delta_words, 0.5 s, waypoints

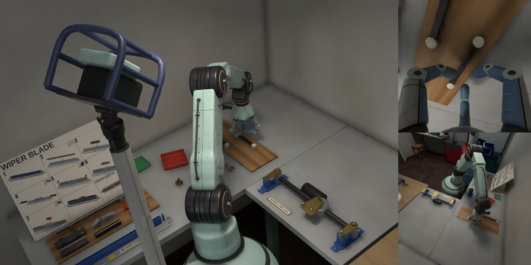R 34 1181 1565, 0 100 1, 82 0 57, 32, tips 0 -24 132, 21 12 133, -21 12 132. Base. Camera 1227, -8 59 80, 99 13 0

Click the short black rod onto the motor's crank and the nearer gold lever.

R down 33 away 1 tipaway 0 open 1t500500500i501500500m500500500 B500500500
